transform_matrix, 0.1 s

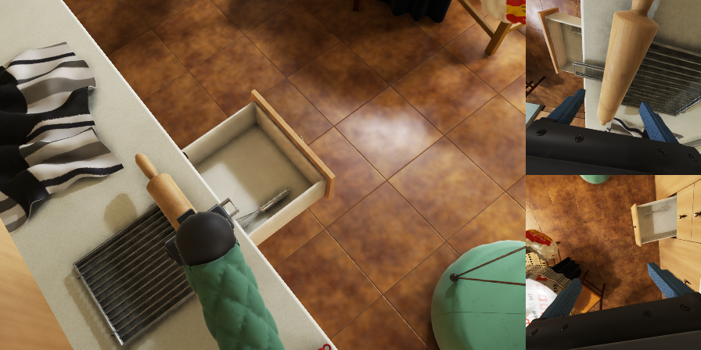R 894 27 1023, 0 0 -100, 0 100 0, 110. L 618 713 629, 45 -1 -89, 0 100 -1, 90. Camera 295 730 1485, 36 -20 -91, -61 -79 -6
right matrix: -1.000 0.000 -0.002 0.894 0.000 1.000 -0.002 0.027 0.002 -0.002 -1.000 1.023; gripper: 0.110
left matrix: -0.893 0.000 0.449 0.618 -0.002 1.000 -0.005 0.713 -0.449 -0.006 -0.893 0.629; gripper: 0.090

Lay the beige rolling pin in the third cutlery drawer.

right matrix: -1.000 0.000 -0.001 0.895 0.000 1.000 -0.001 0.028 0.001 -0.001 -1.000 1.022
left matrix: -0.892 0.001 0.453 0.631 -0.002 1.000 -0.005 0.714 -0.453 -0.005 -0.892 0.605
